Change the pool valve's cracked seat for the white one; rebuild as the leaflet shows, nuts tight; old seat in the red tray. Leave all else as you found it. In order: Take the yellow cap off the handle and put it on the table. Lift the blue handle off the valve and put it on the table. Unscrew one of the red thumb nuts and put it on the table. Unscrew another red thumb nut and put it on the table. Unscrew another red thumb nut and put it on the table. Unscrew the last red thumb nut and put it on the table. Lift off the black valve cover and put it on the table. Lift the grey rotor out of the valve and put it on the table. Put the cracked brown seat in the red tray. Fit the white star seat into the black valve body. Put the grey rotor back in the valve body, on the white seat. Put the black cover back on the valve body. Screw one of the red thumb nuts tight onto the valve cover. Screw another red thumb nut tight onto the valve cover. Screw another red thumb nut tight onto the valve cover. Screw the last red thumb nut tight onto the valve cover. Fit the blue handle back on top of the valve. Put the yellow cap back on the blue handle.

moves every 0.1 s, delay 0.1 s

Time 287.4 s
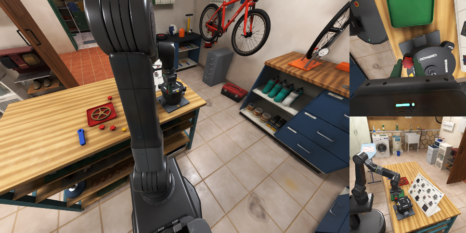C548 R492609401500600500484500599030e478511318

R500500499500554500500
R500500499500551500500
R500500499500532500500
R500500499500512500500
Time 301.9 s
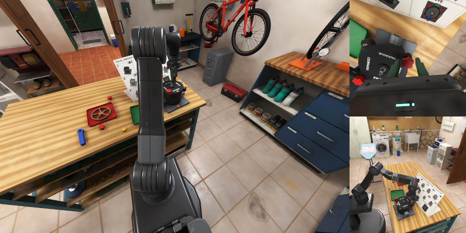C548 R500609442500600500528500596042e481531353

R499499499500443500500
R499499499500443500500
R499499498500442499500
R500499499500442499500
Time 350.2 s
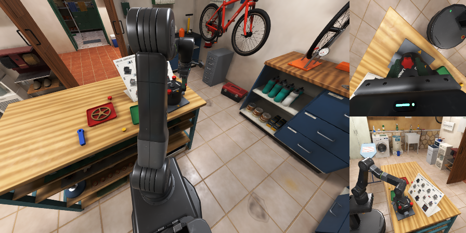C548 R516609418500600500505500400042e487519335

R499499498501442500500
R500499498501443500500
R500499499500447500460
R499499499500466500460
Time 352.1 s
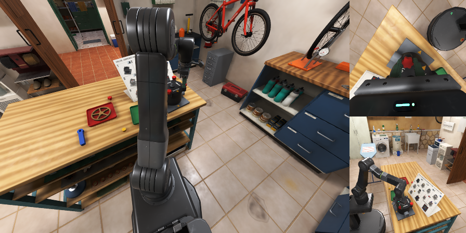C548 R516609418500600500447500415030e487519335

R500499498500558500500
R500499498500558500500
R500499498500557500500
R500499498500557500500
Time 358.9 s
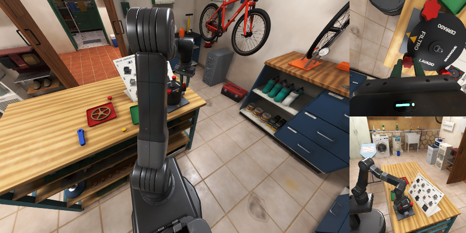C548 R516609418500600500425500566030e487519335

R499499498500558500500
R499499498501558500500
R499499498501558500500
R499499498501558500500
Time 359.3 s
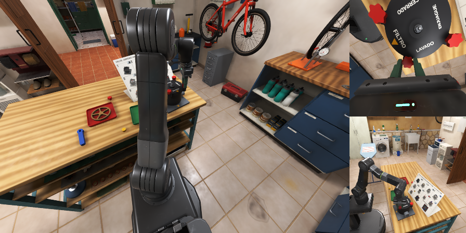C548 R516609418500600500503500600030e487519335

R499499498501558500500
R499499498501558500500
R499499499501557500500
R499499499501553500512
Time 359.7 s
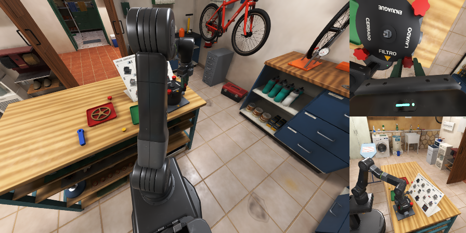C548 R516609418500600500578500562030e487519335

R499499499501534500500
hold
hold
R499499499500500499500
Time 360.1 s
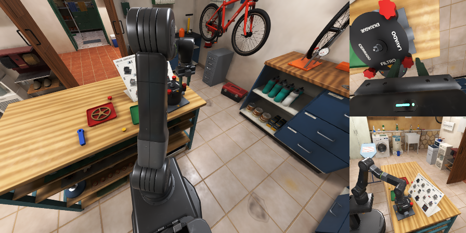C548 R516609418500600500593500536042e487519335

hold
hold
hold
R500499498500476500500
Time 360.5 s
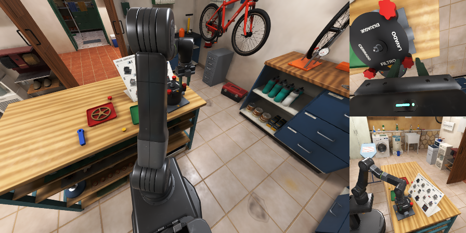C548 R516609418500600500593500536042e487519335

R500499498500451500500
R499499499500443500500
R499499499500443500500
R500499499500442500500
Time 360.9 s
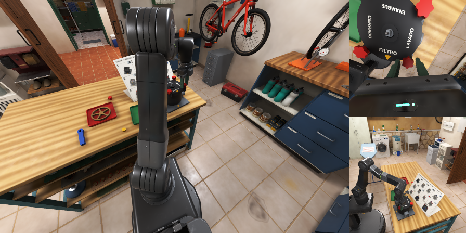C548 R516609418500600500530500595042e487519335

R500499498500442500500
R499499499500442500500
R499499499500442500500
R499499499500442500500
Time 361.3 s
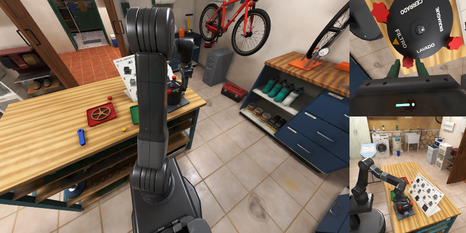C548 R516609418500600500455500589042e487519335

R500499498500443500500
R500499498500443500500
R500499499500442500500
R499499499500442500500
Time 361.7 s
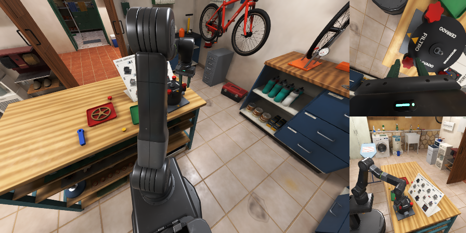C548 R516609418500600500403500523042e487519335

R499500499500442499500
R499499499500442499500
R500499499500442500500
R500499498500442500500
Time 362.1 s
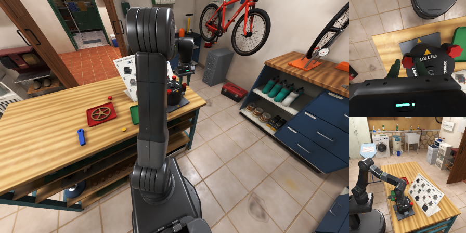C548 R516609418500600500420500440042e487519335

R500499498500443500500
R499499499500443500500
R499499499500442500500
R499499499500442500500
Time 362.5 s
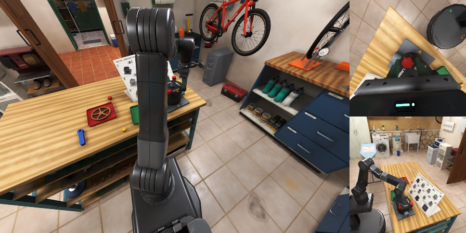C548 R516609418500600500494500400042e487519335

R500499499501442500500
R500500499501442500500
R499499498500447500460
R499499498500467499460
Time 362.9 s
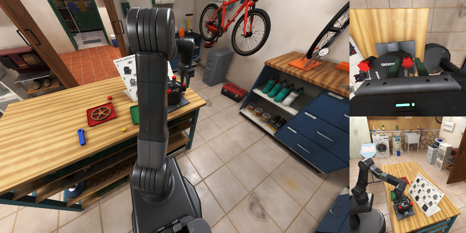C548 R516609418500600500571500430042e487519335

R500499499500488500460
hold
hold
R499499498501500499470
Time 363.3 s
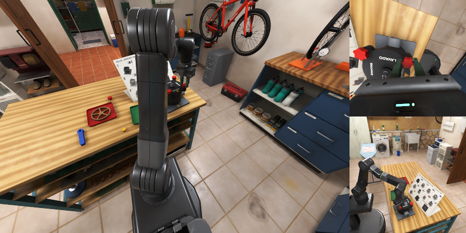C548 R516609418500600500578500438030e487519336

hold
R499499498500500500500
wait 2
R499499498500523500500
R499499498500545500500
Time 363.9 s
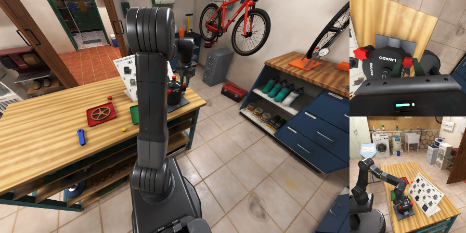C548 R516609418500600500576500435030e487519335

R499499498500552500500
R499499498500553500500
R499499498500554500500
R499499498500554500500
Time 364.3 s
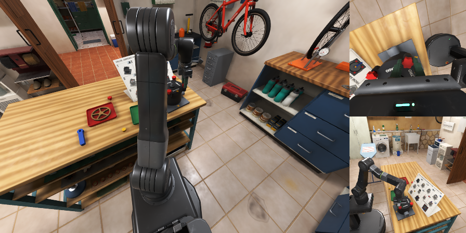C548 R516609418500600500496500400030e487519335

R499499498500553500500
R499499498500553500500
R499499498500553500500
R499499498500553500500
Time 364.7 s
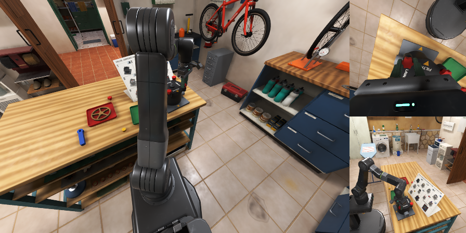C548 R516609418500600500433500426030e487519335

R499499498501553500500
R499499498501553500500
R499499498500554500500
R499499498500554500500
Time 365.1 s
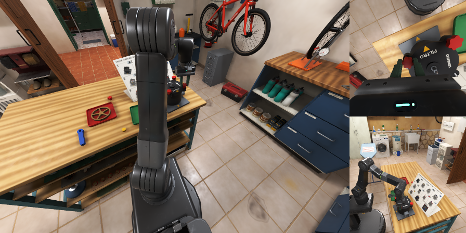C548 R516609418500600500400500507030e487519335

R499499498500553500500
R499499498500553500500
R499499498500553500500
R499499498501553500500
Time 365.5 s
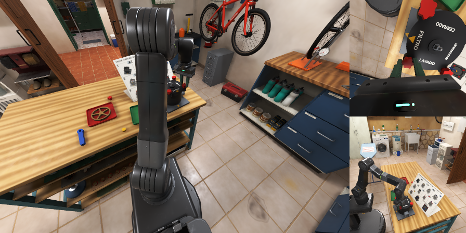C548 R516609418500600500436500577030e487519335

R499499498501553500500
R499499498501553500500
R499500498501554500500
R499500498501554500500
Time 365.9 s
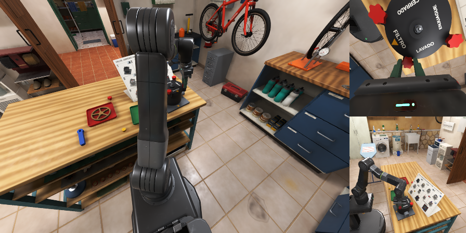C548 R516609418500600500501500600030e487519335

R499500498501553500500
R499500498501550500500
R499500498501532500500
hold
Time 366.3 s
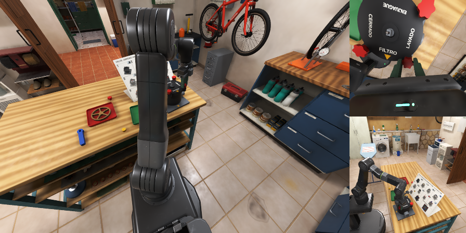C548 R516609418500600500569500572030e487519335

hold
R499500498500502500500
hold
hold
R499500498500513500500
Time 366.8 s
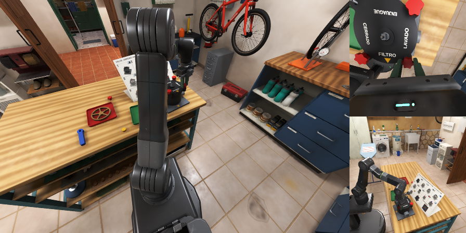C548 R516609418500600500570500571030e487519335

R499500498500525500500
R499500498500529500500
R499500498500528500500
R499500498500519500500
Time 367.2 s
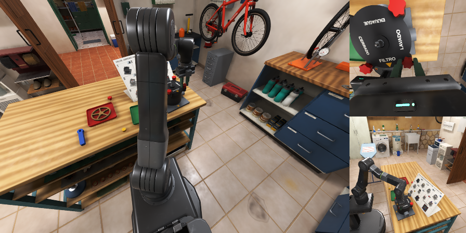C548 R516609418500600500592500539030e487519335

hold
hold
R499499498500502500514
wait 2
R499499498500502500500
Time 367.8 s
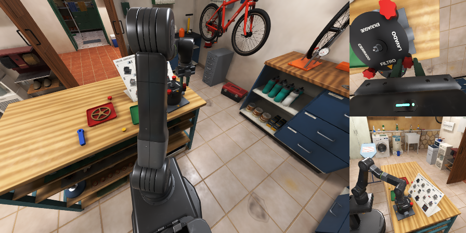C548 R516609418500600500593500537030e487519335

hold
R500499499
hold
hold
hold
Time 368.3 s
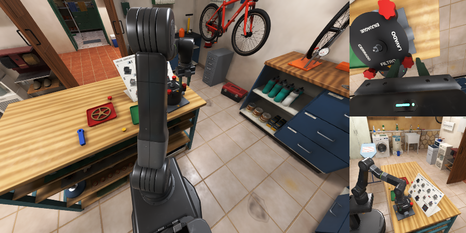C548 R516609418500600500593500536044e487519335

R498488497500498500500
R495477494500495500500
R483477482500485500500
R470483470500475500500
R462490465500470500500
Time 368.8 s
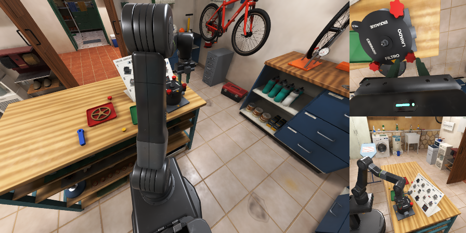C548 R509601411500600500584500555044e484514326

R460496466500470500500
R458500468500470500500
R456502470500470500500
R454504473500470500500
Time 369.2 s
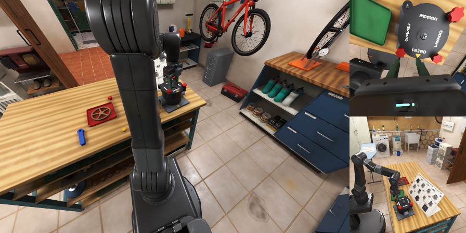C548 R491601397501600501550499586044e478509311

R453505476499470500500
R452506479499470501500
R451508482500470501500
R450509486500470501500
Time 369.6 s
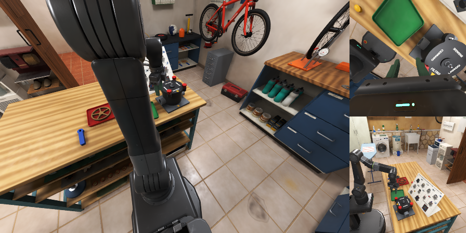C548 R470604388501600501507499600044e475508303

R449509489499470500500
R448510494500471500500
R448511497500471501500
R449512501499470501500
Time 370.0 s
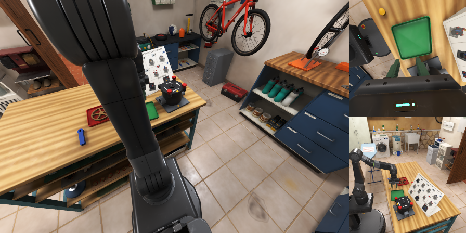C548 R448608385501600500462500593044e469508305

R449512505500470501500
R449513509500470501500
R450513512500470501500
R452513517500470501500
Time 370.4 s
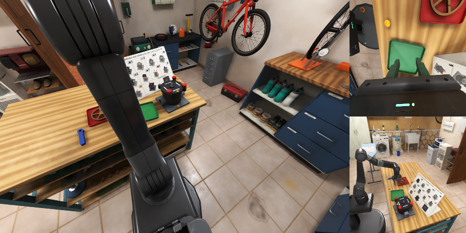C548 R429613388501600500429500570044e459512314

R453513520500470500500
R455514522500470500500
R456514525500470501500
R458513528500470501500
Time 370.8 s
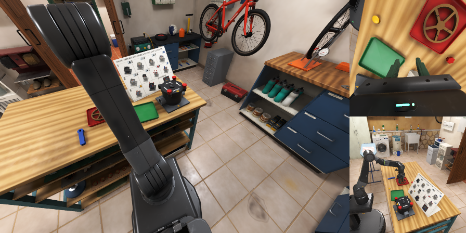C548 R408619396501600500405501531044e446520325

R460513530500470501500
R462513531500470501500
R464514533501470500500
R465514536501470500500
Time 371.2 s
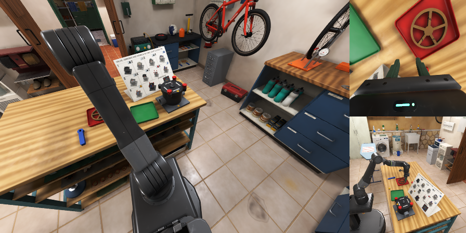C548 R389626412501600500402501480044e432533338

R468514536500471501500
R475514532500475501500
R483513525501480501500
R491508514501489501500
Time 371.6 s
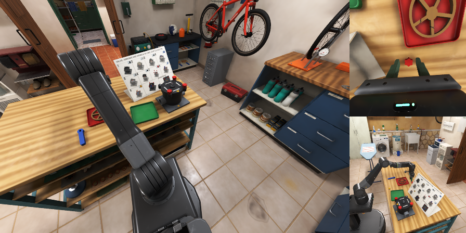C548 R378632425501600500415500448044e423549349

hold
hold
R502499499500500500500
hold
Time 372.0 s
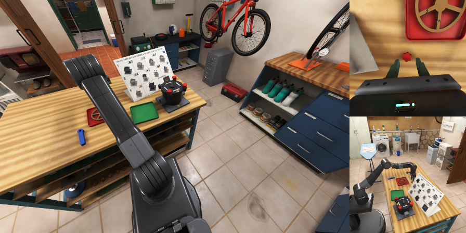C548 R376633427500600500418500443044e422550350

hold
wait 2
R502498500
hold
R502499500
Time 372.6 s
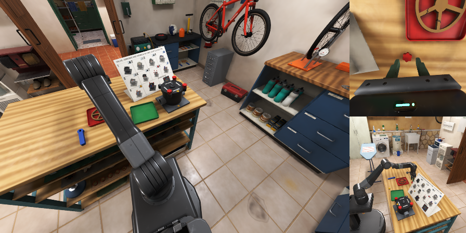C548 R377633427500600500418500443044e423550350

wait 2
R501499499
R501506499
R501517499
R501523500
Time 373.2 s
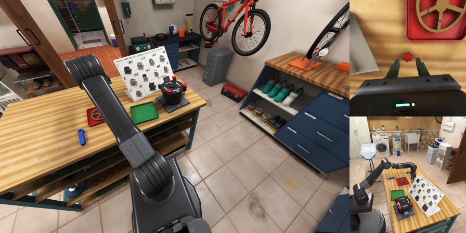C548 R377637427500600500418500443044e422551351

R501520500
R501512499
hold
R501500499
